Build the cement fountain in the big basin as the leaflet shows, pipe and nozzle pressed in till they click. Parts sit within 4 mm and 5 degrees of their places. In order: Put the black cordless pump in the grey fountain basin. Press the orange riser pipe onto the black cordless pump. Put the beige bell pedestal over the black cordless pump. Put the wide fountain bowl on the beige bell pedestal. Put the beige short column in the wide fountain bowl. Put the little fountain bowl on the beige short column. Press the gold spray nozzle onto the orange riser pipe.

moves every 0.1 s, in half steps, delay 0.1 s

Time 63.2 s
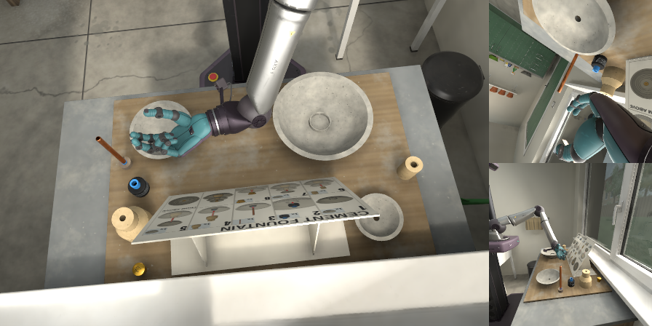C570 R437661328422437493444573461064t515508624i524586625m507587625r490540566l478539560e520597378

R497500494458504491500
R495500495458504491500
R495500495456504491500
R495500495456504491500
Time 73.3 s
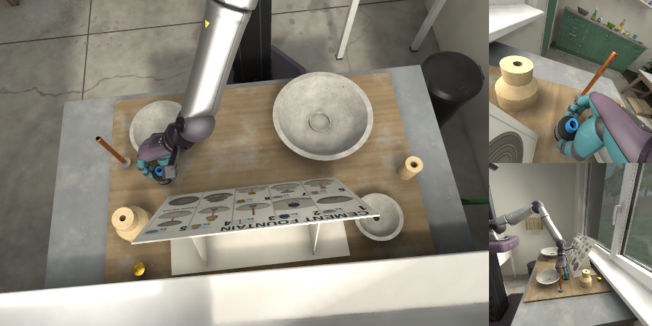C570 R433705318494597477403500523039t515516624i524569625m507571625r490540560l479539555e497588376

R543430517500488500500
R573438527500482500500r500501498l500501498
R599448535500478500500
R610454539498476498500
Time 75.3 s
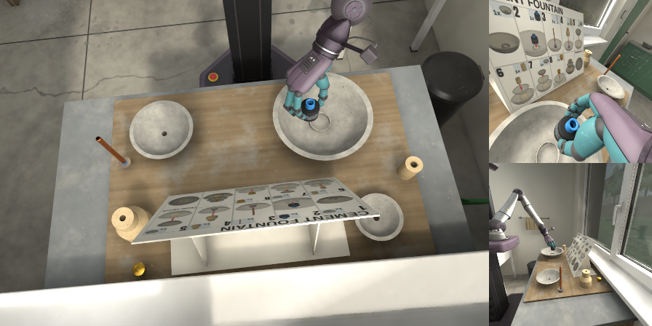C570 R530687351514597478413501450039t515516624i524569625m507571625r490542556l478541551e540564426

R522566511e555554491
R507550505e541544491
R500526502e521524495
Re508510497
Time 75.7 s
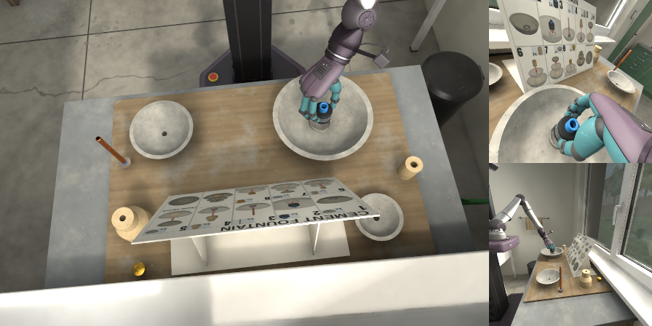C570 R535698352515597479415501447039t515516624i524569625m507571625r490542556l478541551e548572424

hold
hold
R498506498502500502500
R497514496505500503500
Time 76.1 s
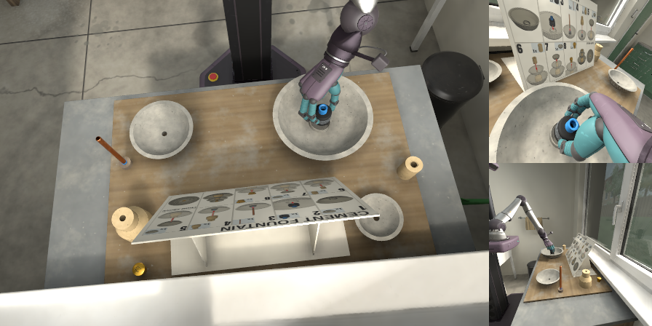C570 R535699352515597479415501447039t515516624i524569625m507571625r490542556l478541551e548573424

R497520496505500503500
R498520498
R498518502
R498516502
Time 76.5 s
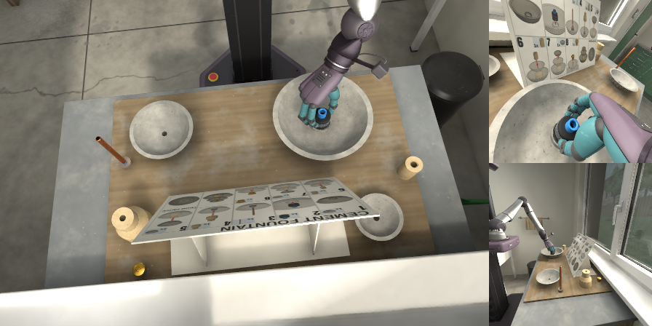C570 R535703352513597481415501447039t515516624i524569625m507571625r490542556l478541551e550576421

R498510502t503518497m499491497r500501499l500501500
hold
hold
Rt501514498i499494499m500494498
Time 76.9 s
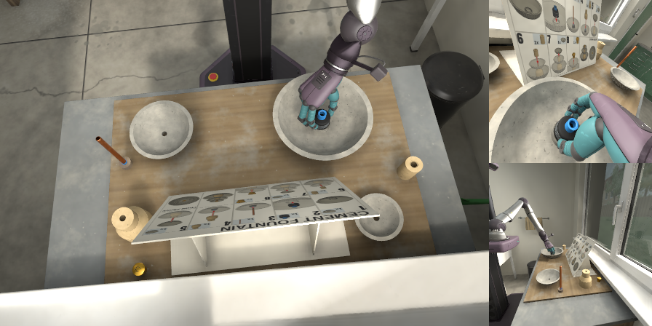C570 R535704352513597481415501447039t516516624i524569625m506571625r490543556l478542551e551577421

Rt500505500i500498500m500498500
Rt500499500i500501500m500501500
Rt500497500i500503500m500503500
Rt500495500i500505500m500505500
Rt499493500i500513500m500512500r500500503l500499501
Rt499496500i500510500m500509500r500499504l501498505
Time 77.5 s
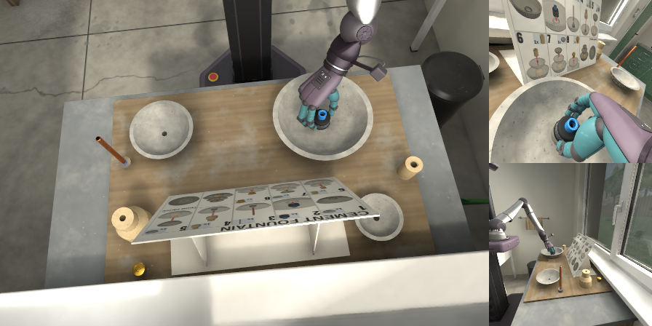C570 R535705352513597481415501447051t516510624i524576625m506577625r490543556l478542551e551577421

Rt499500500i499507500r500498507l500498504
Rt499500500i499504500m500503500r500499504l501498506
R498492502
R496482503t500498500i500504500m500504500r500500502l501499504
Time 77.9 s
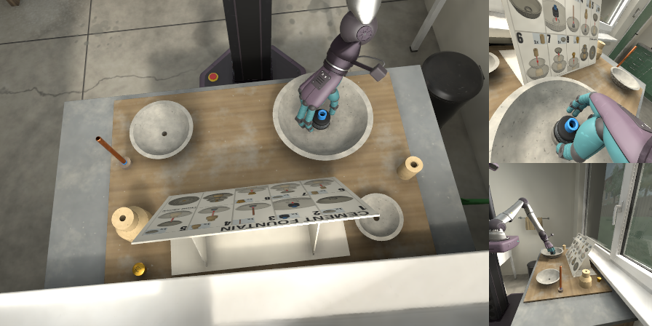C570 R535704352513597481415501447060t515509624i524584626m506584625r490541562l478539557e551577421

R497468505i500502500
R495458505m500502500r500500502
R495460507r500500502
R495468505
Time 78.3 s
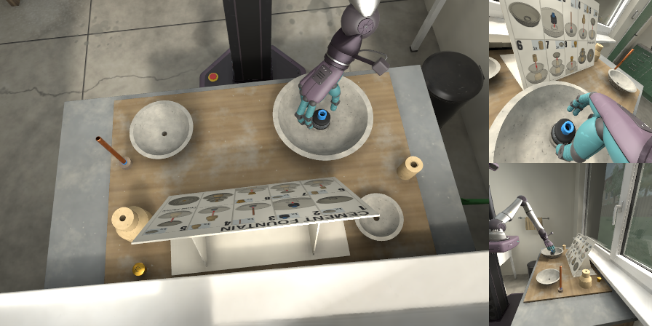C570 R534698352513597481415501447064t515508624i524586626m506586625r490541564l479539559e547571423

Rr500499501
R498492502r500499501
R498498502
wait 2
R488494500500502500500t500512500i500489500m500488500
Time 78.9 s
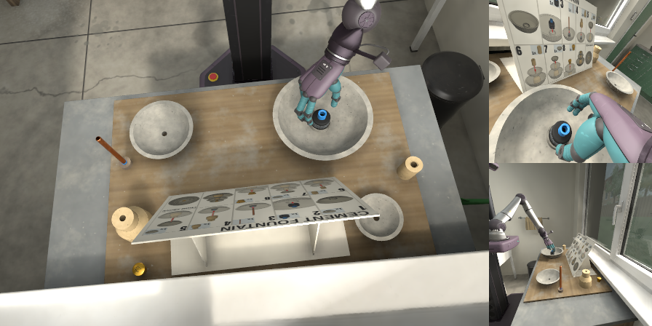C570 R534696353513597481415501447064t515508624i524586626m506586625r490540566l479539559e545570423

R471490497502504502500
R444482491502510502500t500511500i500489500m500488500e470482478
R421476486502514500500t500509500
R400470482504518499500t500503500i500495500m500495500
